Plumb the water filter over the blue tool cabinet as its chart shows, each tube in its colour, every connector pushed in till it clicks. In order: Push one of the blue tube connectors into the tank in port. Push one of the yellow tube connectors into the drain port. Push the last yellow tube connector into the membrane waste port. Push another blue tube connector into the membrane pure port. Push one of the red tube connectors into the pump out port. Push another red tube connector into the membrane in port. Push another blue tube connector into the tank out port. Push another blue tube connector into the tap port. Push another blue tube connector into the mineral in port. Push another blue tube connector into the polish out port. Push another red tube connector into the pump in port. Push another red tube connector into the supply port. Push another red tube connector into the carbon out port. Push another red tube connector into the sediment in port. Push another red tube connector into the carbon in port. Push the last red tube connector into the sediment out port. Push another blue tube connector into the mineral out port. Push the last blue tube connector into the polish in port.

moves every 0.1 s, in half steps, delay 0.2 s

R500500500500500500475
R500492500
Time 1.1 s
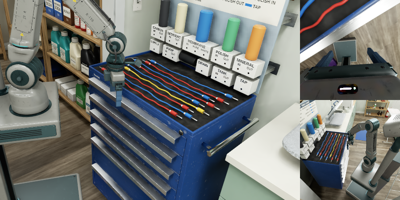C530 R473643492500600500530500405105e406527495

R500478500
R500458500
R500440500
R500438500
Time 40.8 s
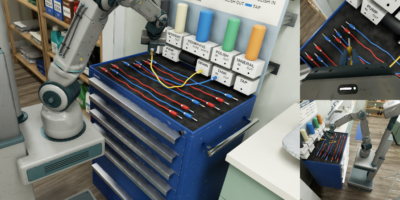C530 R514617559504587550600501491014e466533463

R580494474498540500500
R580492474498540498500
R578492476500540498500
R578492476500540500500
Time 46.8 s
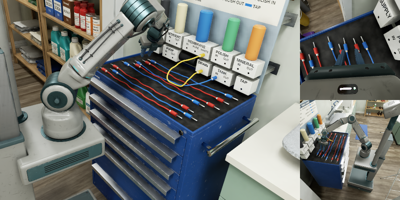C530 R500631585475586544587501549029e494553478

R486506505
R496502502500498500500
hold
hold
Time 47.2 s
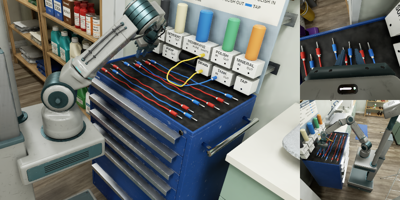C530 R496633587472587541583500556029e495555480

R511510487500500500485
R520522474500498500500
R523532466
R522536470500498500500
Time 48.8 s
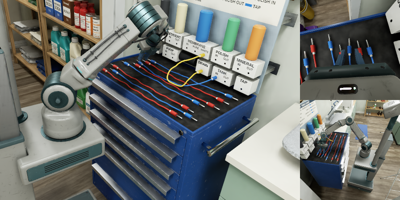C530 R498636587471587541582500557029e497557482

hold
hold
R500510500502502500500
R502520500502506500500
R502530498
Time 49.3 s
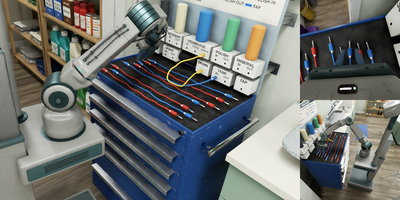C530 R498636588471587541582500557029e497557482

R500534500
R500530500
R500520500
R500508498500502498500
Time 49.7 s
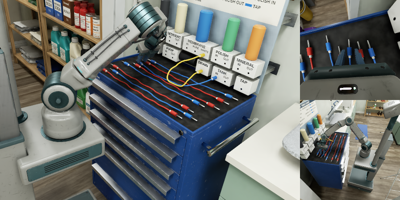C530 R498642588472586542584500555029e498559483

hold
hold
hold
R500500500500500500471
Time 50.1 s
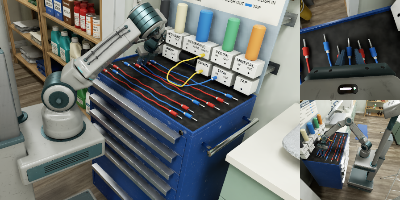C530 R498644588473586543584499554029e498559483

hold
hold
hold
hold
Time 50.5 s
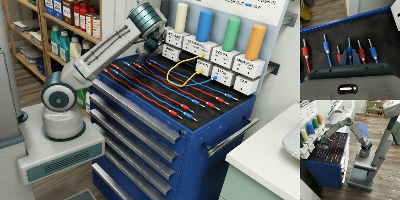C530 R498644588473587542584499554014e498559483

hold
R500492500
R502482500500502500500
R506466496500508500500
R509452489500514500500
R515442481500524500500
R518436477500532502500
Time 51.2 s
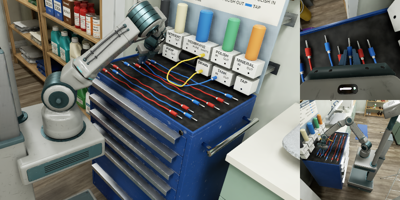C530 R499638587476586544587499549014e495555481

R522436474500536502500
R524438472500538500500
R530448468500540500500
R535458463500540500500
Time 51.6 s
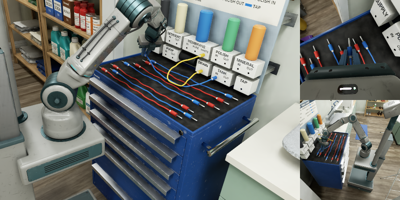C530 R503626582485586549596500529014e484544474

R543468459500538500500e456470475
R547478456498538500500e460474479
R551482454498538500500
R551482456500540500500
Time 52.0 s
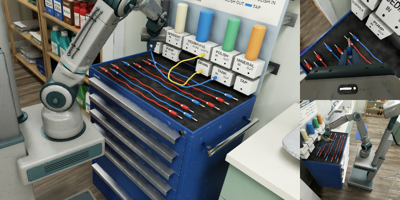C530 R512617573501586551600500498014e474537469

R553484460500540500500
R557484463500538498500
R560484471500538498500
R562484475500538500500
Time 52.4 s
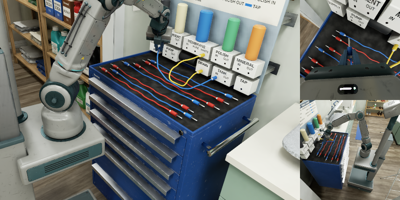C530 R521614565514586549596500473014e467533468

R565484479500540500500
R565486479500540500500
R561494481500538500500
R557506484500536500500
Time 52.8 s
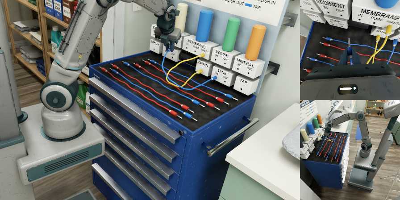C530 R536611559528586542583500444014e465533471

R552518494498530498500
R542520503498522498500
R529516510500514500500
R519508509
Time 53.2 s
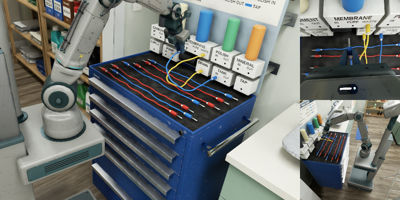C530 R546613557536586535570499428014e469535476

R508504505
hold
R500500500
R500498500
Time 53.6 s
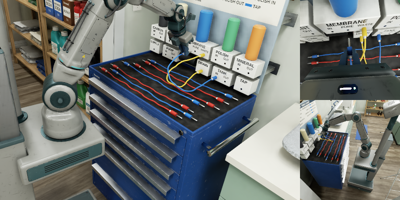C530 R550614559538586534567500425014e471536478

R502498502
R511500511
R522500520
R526504522
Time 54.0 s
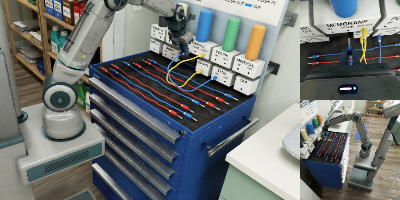C530 R551614560538586534567500426014e472537478

R519506519
R515506515
R515506515
R524502520
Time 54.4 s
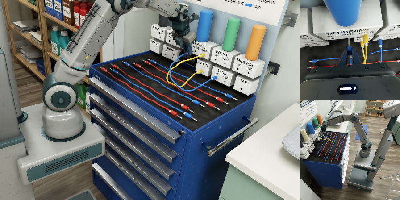C530 R555615564537586533567500426014e476540482

R528500526
R532498530
R532498530
R530500526
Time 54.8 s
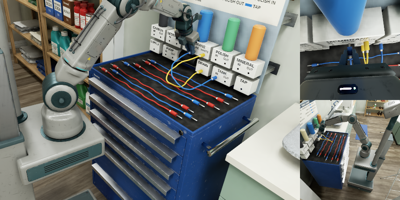C530 R559615568537587532567500426014e481544485

hold
R513500511
R506500506
hold
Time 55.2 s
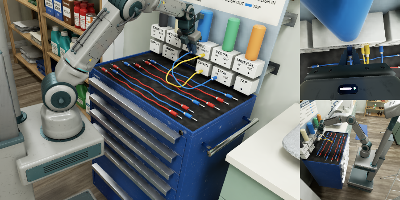C530 R561615569536588532567500426014e482546487

hold
R506498506
hold
R506498506502500498515
R504498504
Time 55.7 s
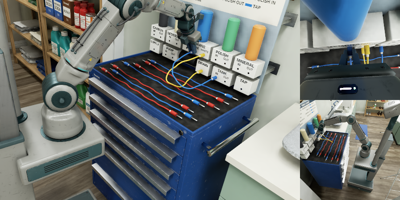C530 R561615569537587533567500426014e482545486

R498500498
R491490493
R487480491
R481468487500498500500
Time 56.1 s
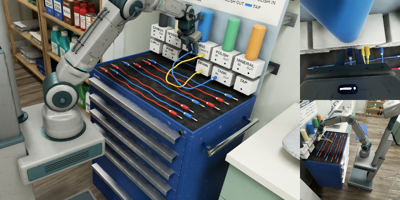C530 R561615569537587533567500426029e481544486

R473460486500494500500
R465466493500484500500e486484469
R460482503500474500500
R459496511500468500500
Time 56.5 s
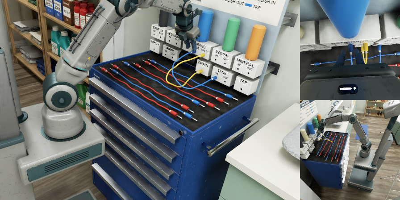C530 R556608567537586535569500428029e477541481

R455504518500464500500
R453514520500462500500
R457520519500460502500
R459524519500460502500
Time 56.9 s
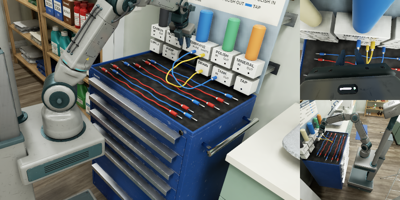C530 R547608570528586542584499446029e477540477

R459526519500462502500
R457526519500462500500
R459524519500462500500
R459526519500460500500
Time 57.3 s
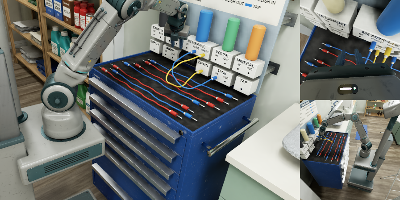C530 R537613574512587548597500476029e482543474

R460526521500460500500
R460526521500462500500
R460526521500462500500
R460526521500462502500
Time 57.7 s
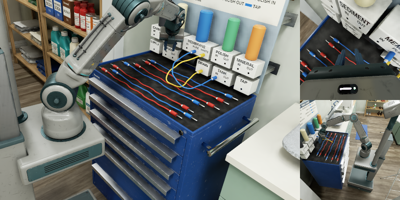C530 R530618578500587550600500501029e488547474

R460526521500462502500
R460526523500460500500
R458526523500460500500
R458526523500462500500
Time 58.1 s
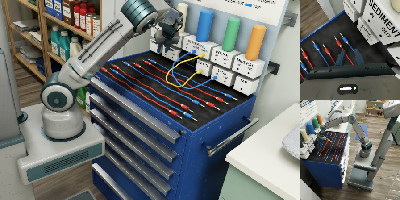C530 R521624583486587548596500528029e495554477

R458526523500462500500
R460526521500464500500
R465522521500466500500
R473516516500474500500
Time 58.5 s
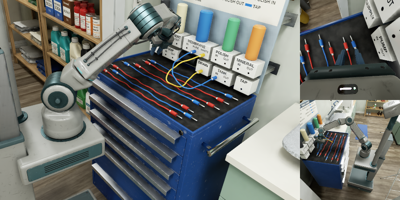C530 R511630588472587541582500557029e500561482

R483510509500484500500
R490506503500492500500e510514503
Re508510499
hold
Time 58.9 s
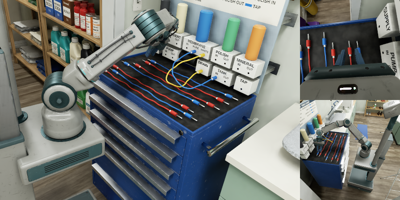C530 R507632591467587537574500567029e502565486

hold
hold
hold
R498510502
R498522502502500502500
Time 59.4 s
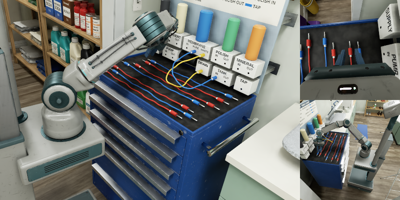C530 R507633591466587537574500568029e503566486

R498536502
R498542500
R498538502
R500530500
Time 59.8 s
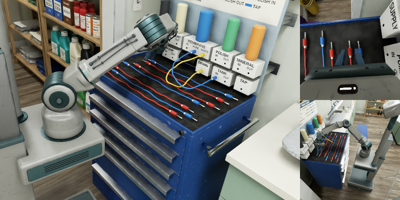C530 R507639591466586537574500568029e504569486

R500522500
R500514500
R500506500
hold
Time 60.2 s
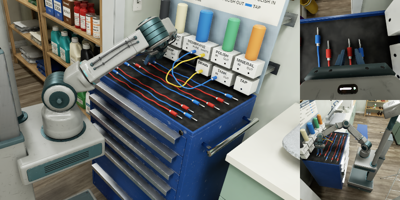C530 R507644591466586538574500568029e505571487

R500502500500498500471
hold
hold
hold
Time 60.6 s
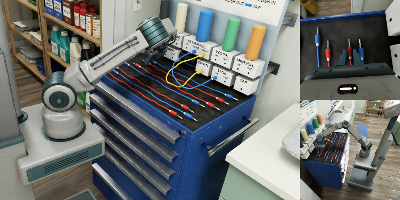C530 R506644591465586537573500568014e506571487

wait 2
R500494500
R502486500500502500500
R502472498500508500500
R504466496500516500500
R504468494500526500500
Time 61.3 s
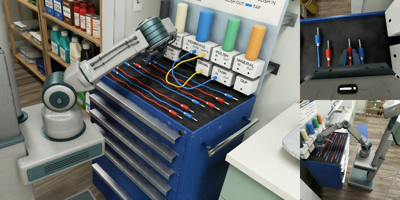C530 R507641591466586538575500566014e505569486

R506474494500534500500
R507478491500538500500
R510480493500540500500
R510482493500540500500
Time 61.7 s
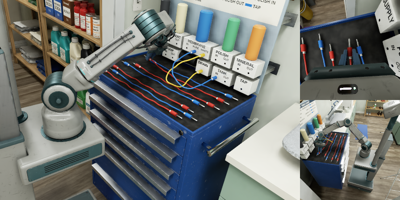C530 R508636590474586544586500551014e499560482

R510484493500538500500
R513488491500538500500
R515494491500540500500
R515498491500540500500
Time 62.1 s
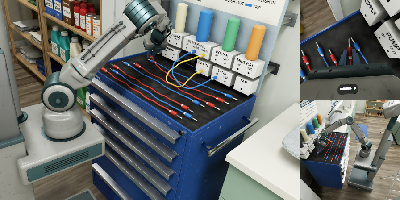C530 R510632588489586550598500521014e491551480

R515500491500540500500
R517500491500538500500
R517500491500538500500
R517500491498540498500
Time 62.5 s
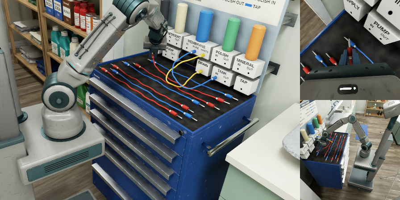C530 R513632586502586551600500496014e482545482

R519498492498540498500
R517498493500540500500
R517500491500540500500
R517502493500540498500
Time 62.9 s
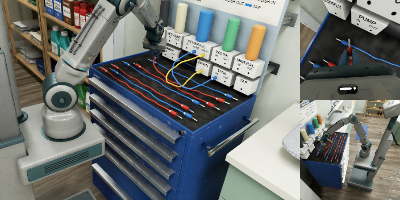C530 R518632584518586548593500464014e473540487

R518504495500538498500
R518508495500538500500
R518508497500538500500
R520508504500532500500
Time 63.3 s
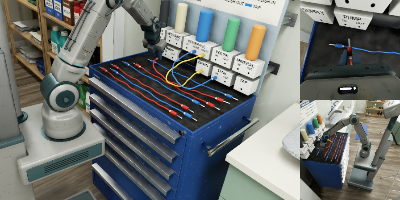C530 R521633583529586542582500443014e465538493

R523508510500524500500
R523508510
R515504509500506500500
R506502506
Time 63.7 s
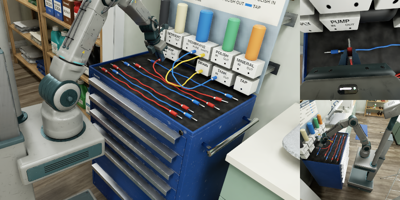C530 R525635584537586535568500427014e463540500

R502500504
hold
hold
R511500509
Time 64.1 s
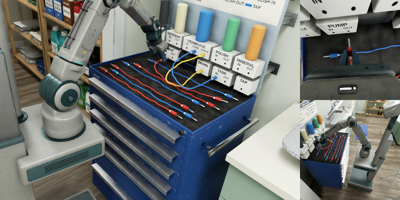C530 R527635585538586534567500426014e463541501

R519502519498498502500
R522504520
R519506517
R515506513
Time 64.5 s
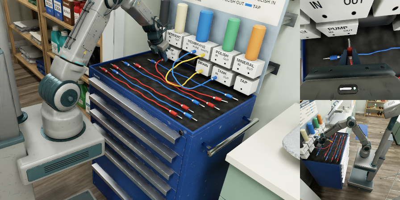C530 R529635588537587534568500427014e467543503

R517508515
R524502520
R532498530
R535500531
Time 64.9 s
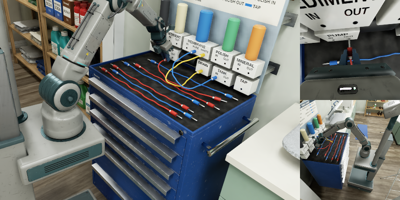C530 R533636591536587534568500427014e470547505

R530500528
R528500526
hold
R509500509
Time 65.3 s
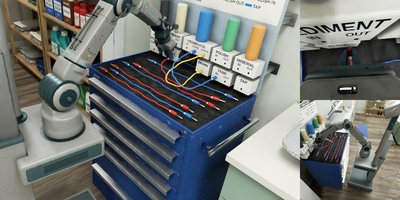C530 R538636595535588533568500427014e473551508

R504500506
hold
R504500504
hold
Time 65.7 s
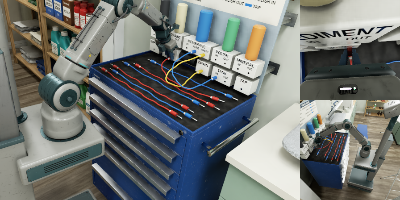C530 R538636595536587533568500427014e473550508

hold
R502500502502500498515
R500498500
R494492496502500498500
R489480491
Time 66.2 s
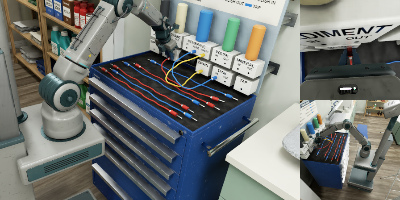C530 R538636595536587534568500427029e472550508

R487462483500502500500
R488450471500506500500
R497438458500514500500
R512434445500522500500
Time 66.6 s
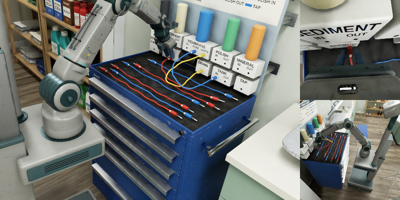C530 R536631593537587534567500426029e469545504

R527434436500530500500
R536436427500534500500
R540440425500536500500
R544448422498536500500e492484473
